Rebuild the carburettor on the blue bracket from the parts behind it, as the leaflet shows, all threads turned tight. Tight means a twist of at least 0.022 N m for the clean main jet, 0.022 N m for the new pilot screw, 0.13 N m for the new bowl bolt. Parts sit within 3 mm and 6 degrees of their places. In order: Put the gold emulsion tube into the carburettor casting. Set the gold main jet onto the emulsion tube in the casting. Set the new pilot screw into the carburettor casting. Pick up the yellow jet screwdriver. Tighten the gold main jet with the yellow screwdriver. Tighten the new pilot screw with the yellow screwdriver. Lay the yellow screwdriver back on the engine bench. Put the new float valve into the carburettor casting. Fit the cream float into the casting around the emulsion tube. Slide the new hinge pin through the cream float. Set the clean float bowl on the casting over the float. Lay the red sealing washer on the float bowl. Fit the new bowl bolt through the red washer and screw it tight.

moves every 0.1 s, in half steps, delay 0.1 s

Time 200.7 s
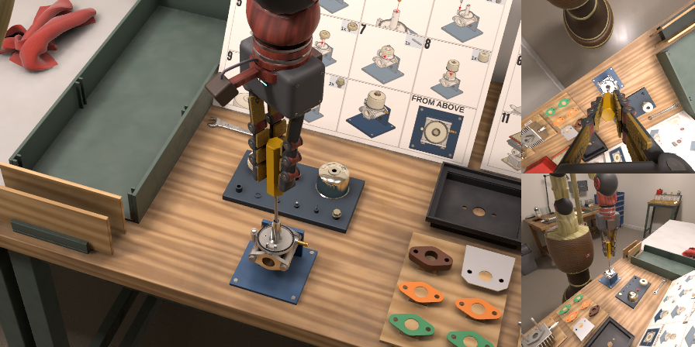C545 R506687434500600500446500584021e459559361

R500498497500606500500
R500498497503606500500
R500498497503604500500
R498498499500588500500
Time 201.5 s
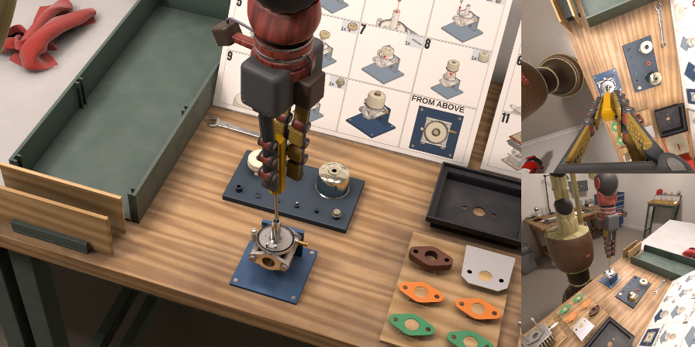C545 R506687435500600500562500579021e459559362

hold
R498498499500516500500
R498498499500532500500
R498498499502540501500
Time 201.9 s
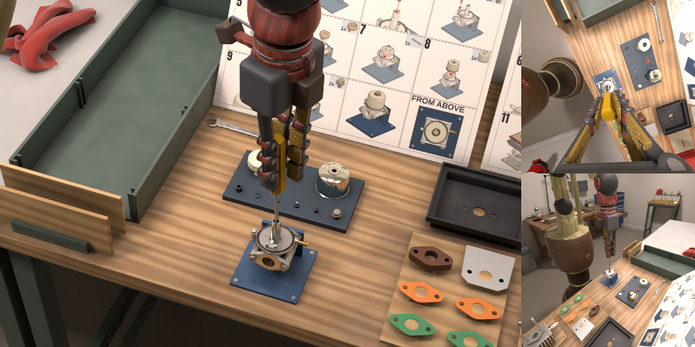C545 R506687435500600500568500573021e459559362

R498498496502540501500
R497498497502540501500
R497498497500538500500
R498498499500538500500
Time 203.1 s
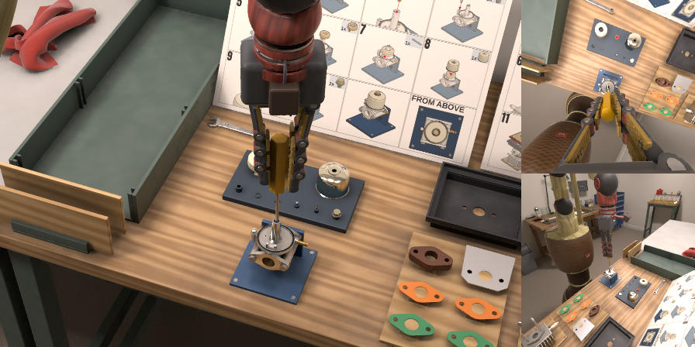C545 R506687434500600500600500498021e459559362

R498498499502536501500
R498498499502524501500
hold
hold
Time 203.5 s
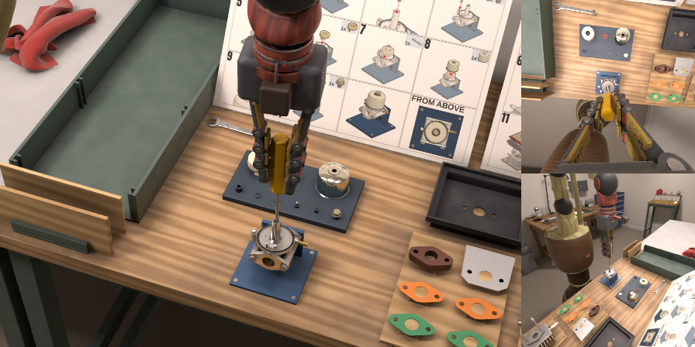C545 R506687434500600500597500477021e459559362

hold
hold
R498494499
R498492499500496500500
R498492496500476500500
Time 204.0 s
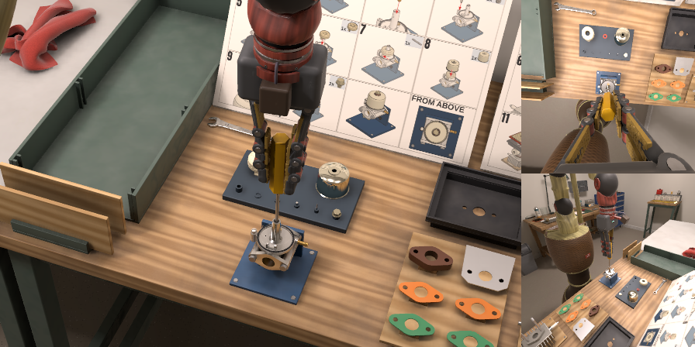C545 R506687434500600500597500477021e459559362

R498494496500452500500
R499496494500418500500
R500496497500392500500
R501496498500378500500
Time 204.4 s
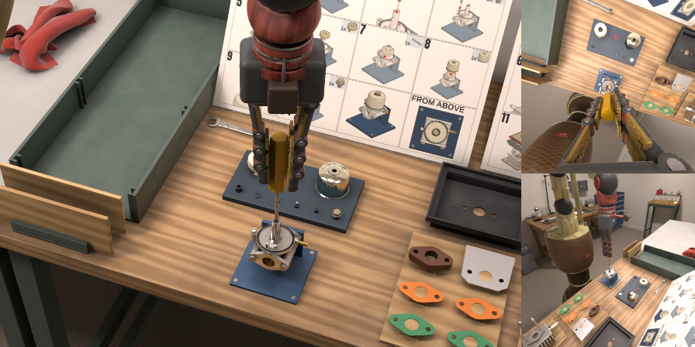C545 R506687434500600500600500509021e459558361

R500496500500374500500
R500496500500374500500
R498496499500374500500
R498496499500374500500
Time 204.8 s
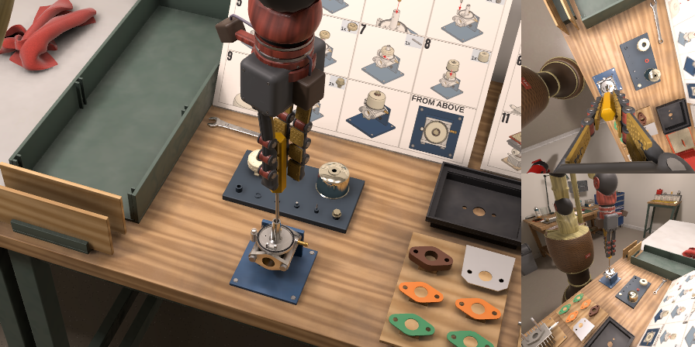C545 R506686434500600500557500582021e459558361

R498496499498372499500
R498498499498372499500
R498498499498374499500
R498496499499374502500
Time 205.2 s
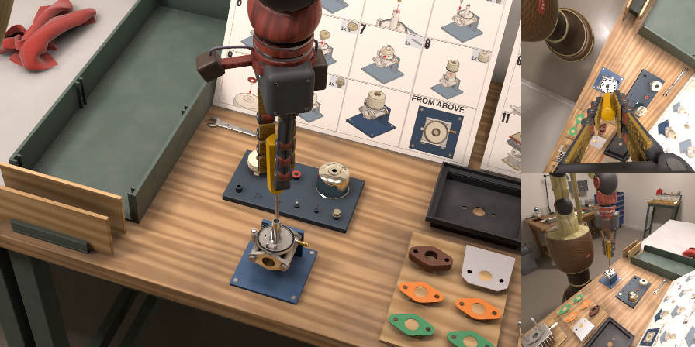C545 R506686435500600500472500596021e458558361

R498496499499376502500
R498498499500392500500
R497500497500416500500
R497498497500442500500
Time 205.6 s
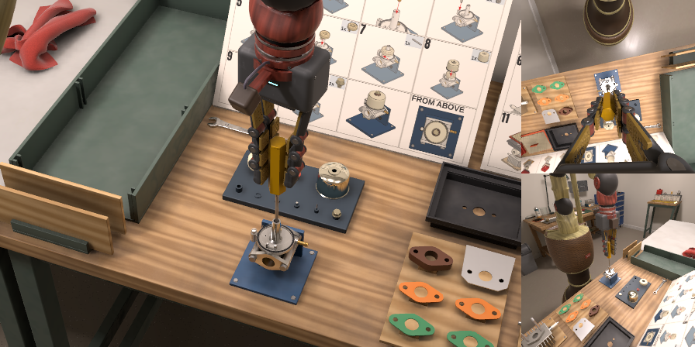C545 R506687435500600500410500543021e459559361

R497498497500462500500
R498498499501480498500
R498498496
R498498496500498500500
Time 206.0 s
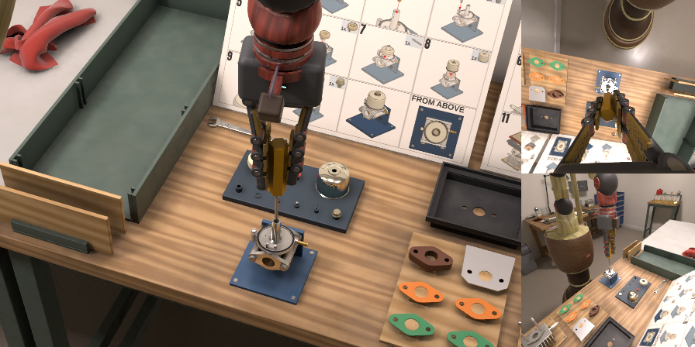C545 R506687435500600500401500513021e459559361

R499498494
hold
R499498494
R499498494
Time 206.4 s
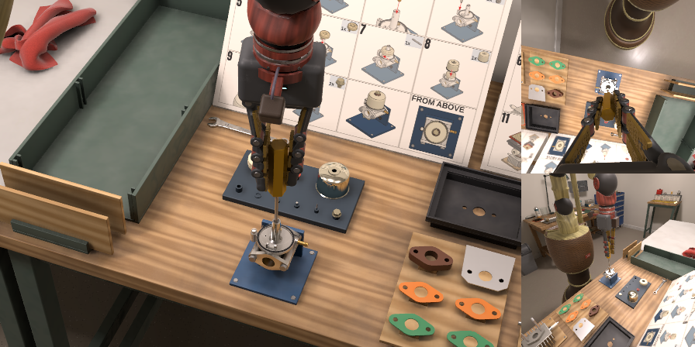C545 R506687434500600500401500512021e459559361

R499498494
R500498497
R498500499
hold
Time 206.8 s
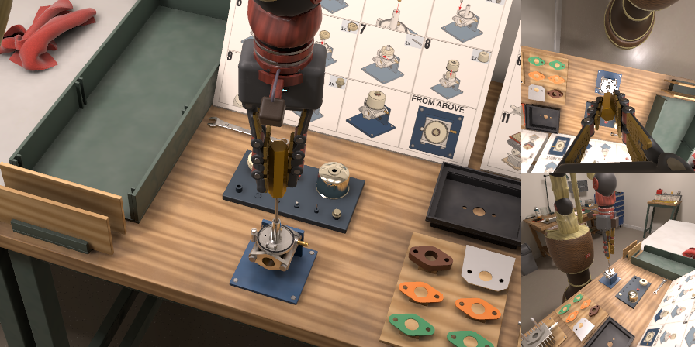C545 R506687434500600501401500512021e459558361

hold
R498498499500516500500
R500498500500532500500
R500498500500540500500
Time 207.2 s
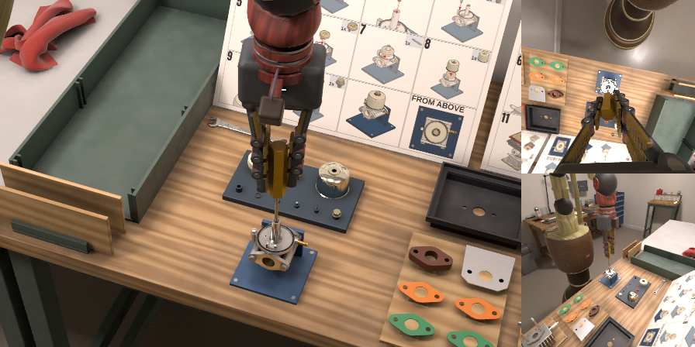C545 R506687434500600500401500516021e459559361

R498498499500540500500
R498498499501540498500
R498498499501540498500
R498498499500540500500
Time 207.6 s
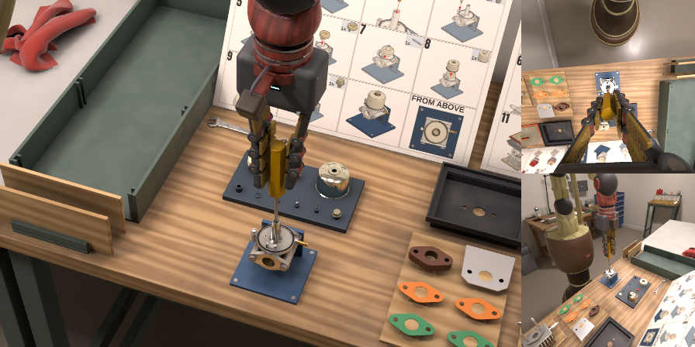C545 R506687434500600500410500543021e459559361

R498498499500540500500
R498498499500540500500
R498498499501538498500
R498498499501538498500
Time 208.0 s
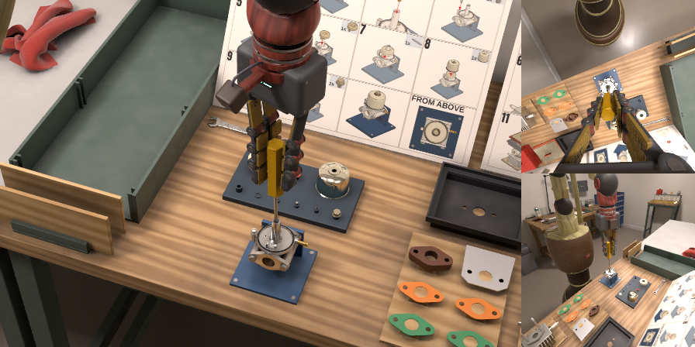C545 R506687434500600499425500566021e459559361

R500498497502540501500
R500498497502540501500
R498498499500540500500
R498498499500540500500
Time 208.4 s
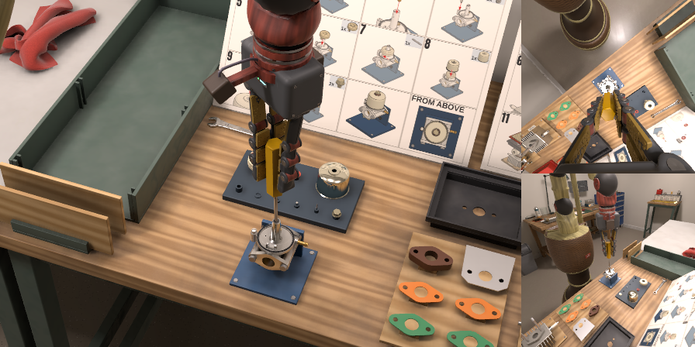C545 R506687434500600500446500584021e459559361

R498498499500538500500
R500498497500528500500
R498496499500488500500
hold
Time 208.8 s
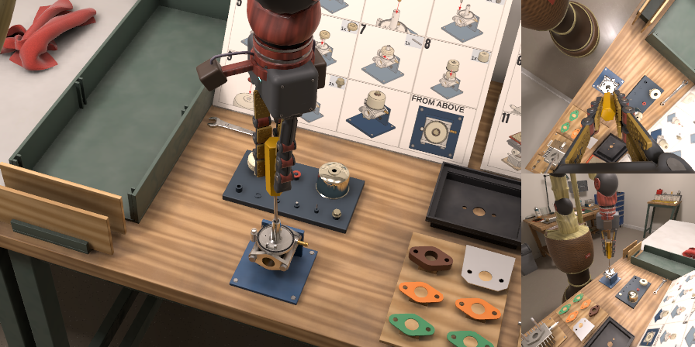C545 R506687434500600500469500595021e459559362

hold
hold
hold
R500498497500506500500
R500498497500512500500
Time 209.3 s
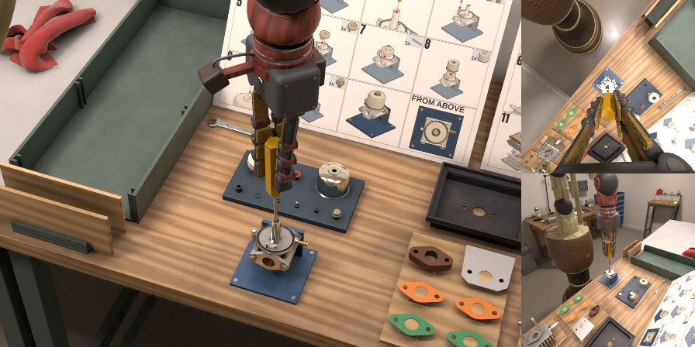C545 R506687435500600499460500592021e459559362

R500498497500514500500
R498498499500514500500
R498498499500514500500
R497498497500512500500
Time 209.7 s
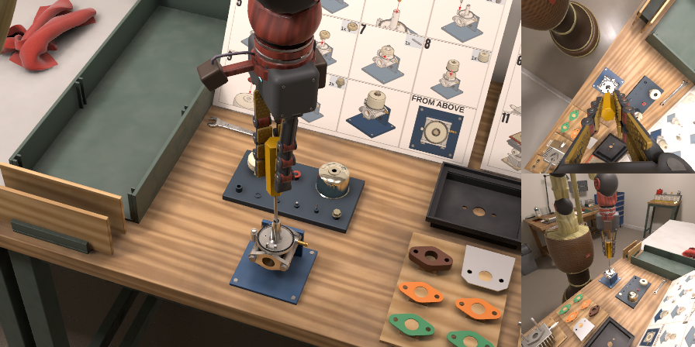C545 R506687434500600499469500595021e459559362

R498498496501510498500
R498498496501508498500
R500498497500506500500
R498498499499506502500
